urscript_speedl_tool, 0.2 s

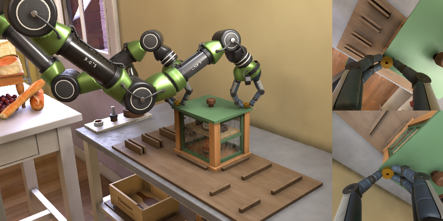R 249 470 1337, 0 99 14, -100 -1 5, 19, tips 0 -20 144, 12 17 146, -12 15 146. L 15 469 1393, 5 99 13, 92 0 -39, 22, tips 0 20 146, 12 -19 147, -12 -19 147. Base. Camera 688, -2 34 94, 100 6 0

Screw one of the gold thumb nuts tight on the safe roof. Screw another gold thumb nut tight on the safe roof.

speedl(in_tool([-0.002, 0.006, -0.001, 0.32, -0.02, 2.16]), a=5) # right
rq_move(247) # right
set_thumb([0.000, 0.000, 0.000]) # right
set_index([0.000, -0.006, -0.001]) # right
set_middle([0.000, -0.007, -0.003]) # right
speedl(in_tool([-0.001, -0.005, -0.001, -0.28, -0.02, 2.10]), a=5) # left
rq_move(246) # left
set_thumb([0.000, -0.036, -0.017]) # left
set_index([0.000, 0.020, -0.008]) # left
set_middle([0.000, 0.017, -0.005]) # left
set_base([0.000, 0.000, 0.00])
